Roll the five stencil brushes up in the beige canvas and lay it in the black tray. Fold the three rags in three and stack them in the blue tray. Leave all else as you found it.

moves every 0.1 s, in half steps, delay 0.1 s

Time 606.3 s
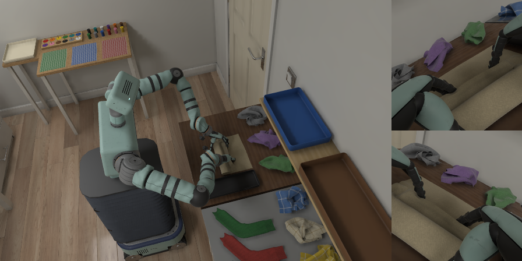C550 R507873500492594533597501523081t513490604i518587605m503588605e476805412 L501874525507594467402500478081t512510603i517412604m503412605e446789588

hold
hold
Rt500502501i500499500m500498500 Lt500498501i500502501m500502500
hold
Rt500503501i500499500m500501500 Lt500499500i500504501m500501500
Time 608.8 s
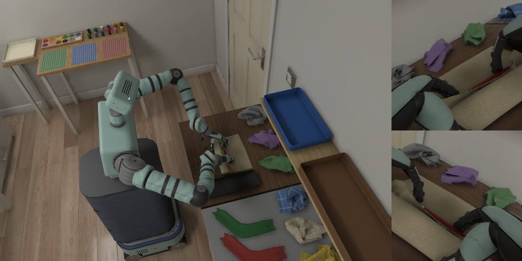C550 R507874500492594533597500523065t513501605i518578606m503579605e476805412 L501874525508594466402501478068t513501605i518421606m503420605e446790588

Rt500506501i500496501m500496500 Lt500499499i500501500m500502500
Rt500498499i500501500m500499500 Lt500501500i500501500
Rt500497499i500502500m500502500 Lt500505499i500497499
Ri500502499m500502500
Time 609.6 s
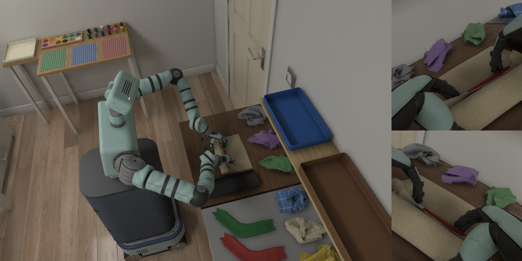C550 R506874500492594533597500523063t513501605i518578605m503577605e476805412 L501874525508594466402501478063t513499605i518424605m503422605e446790588

Rt500506500i500495500m500498500 Lt500497500i500502500m500502500
R494498499t500511500i500493500m500496500 L494498499t500499500i500502500m500502500
R494498499m500496500 L494498499t500497500i500504500m500505501
R494496499t500510500i500493500m500495500 L494498499t500497500i500504500m500505500
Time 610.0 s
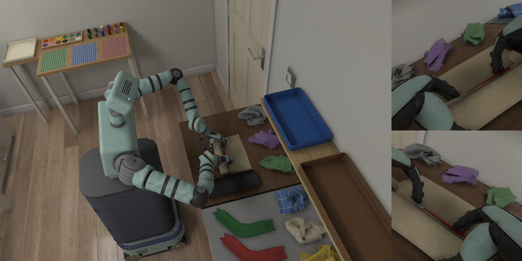C550 R505874500492594533597500523053t513508605i518573605m504574605e475805411 L500874525508594466402501478059t513497605i518425605m503425605e445791589

R494496499t500507500 L494498499i500505500m500505500
R494498499m500495500 L494496499t500497500i500504500m500499500
L494496499t500497500i500499500
R496498499t501505500i500496500m500495500 Lt500497500
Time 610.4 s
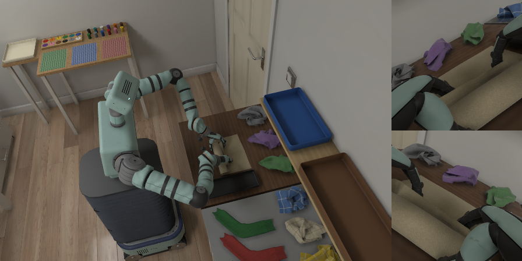C550 R505874500492594533597500523046t513512605i518569605m504571605e475805411 L499874525508594466402501478053t513494605i517429605m504427605e445791589

Rt500497500i500501500m500499500 Lt500501500i500501500m500501500
Rt500495500 Lt500497500i500505500m500503500
Lt500493500i500508500m500504500
Rt500498500 Lt501490499i500508499m500505499
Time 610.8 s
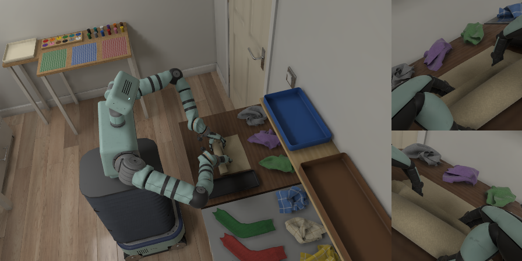C550 R504874500492594533597500523047t513510605i518569605m504569605e475806411 L499874525508594466402501478049t513491605i518432605m504428606e445791589

Lt501490499i500507499m500505499
Li500506499m500506499
hold
Lt500497500i500504500m500503500
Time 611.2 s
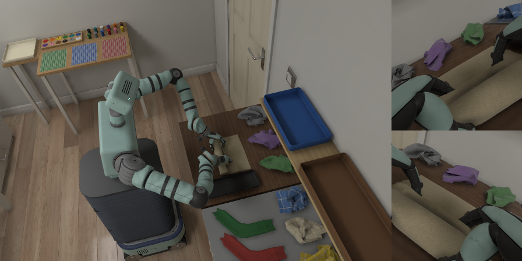C550 R504874500492594533597500523047t513509605i518569605m504569605e475806411 L499874525508594466402501478038t513486604i518436605m504433605e445791589

Lt500497500
Lt500498500i500503500
hold
Lt500498500
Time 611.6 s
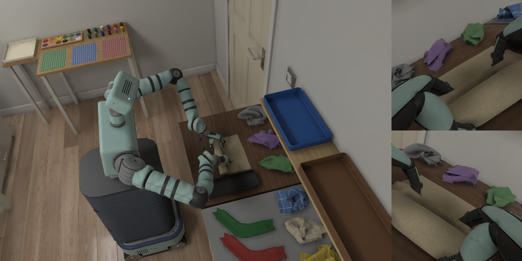C550 R504874500492594533597500523047t513509605i518569605m504569605e475806411 L499874525508594466402501478039t513487605i518437605m504434605e445791589

Li500502500
Lt500499500
hold
hold
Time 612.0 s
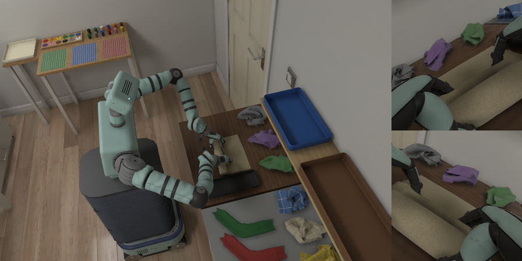C550 R504874500492594533597500523047t513509605i518569605m504569605e475806411 L499874525508594466402501478039t513487605i518437605m504435605e445791589

Li500501500
Rt500498500i500502500m500503500 Lm500501500
R502496500 L500498502t500501499i500498500m500499500
R504496501t500497500i500504500m500504500 L504498503t500502499i500496500m500498500
R504496503t500496500i500504500m500503500 L504498501t500508500i500490500m500492500
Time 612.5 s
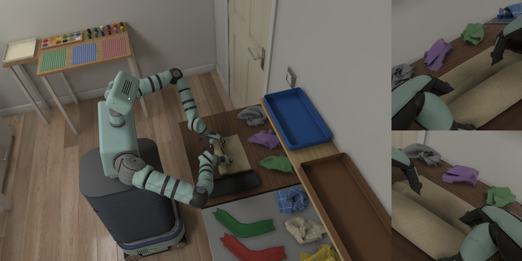C550 R505874500492594533597500522051t513508605i518571605m504571605e475806411 L499874525508594466402501478040t513488604i518436605m504434605e445791589

R504496503t500496500i500504500m500503500 L504496501t500503500i500495500m500497500
R504496503t500496500i500504500m500504500 L506496503t500507500i500492500m500493500
R502496500501500496500t500497500 L504496503503498496500t500506500i500494500m500494500
R498494500504500486500 L498492500504498486500
